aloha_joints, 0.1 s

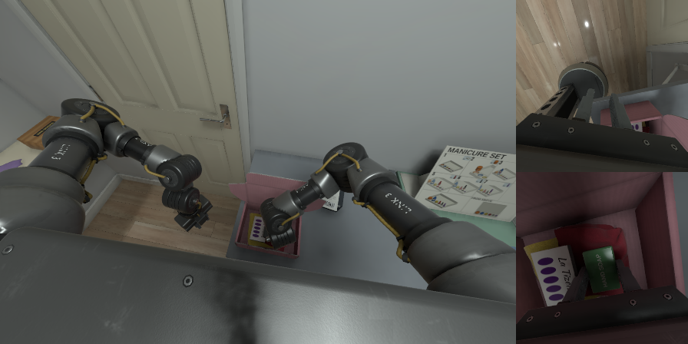R joints 67 -8 -131 105 -68 -44 31, 320 -43 38, 26 -1 -97, -6 -100 0, 49. L joints 78 35 -120 136 -70 -33 68, 294 246 145, 0 0 -100, 86 -50 0, 28. Torso joints 900. Base. Head 8 56. Camera 120 10 783, 55 8 -83, 14 -99 0
[1.356, 0.605, -2.091, 2.381, -1.227, -0.582, 1.192, 0.26, 1.178, -0.140, -2.283, 1.833, -1.183, -0.771, 0.545, 0.44, 0.900, 0.000, 0.000, 0.000, 0.141, 0.979]

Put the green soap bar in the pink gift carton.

[1.357, 0.607, -2.091, 2.381, -1.226, -0.581, 1.190, 0.26, 1.187, -0.147, -2.284, 1.842, -1.192, -0.764, 0.564, 0.34, 0.899, 0.000, 0.000, 0.000, 0.139, 0.979]
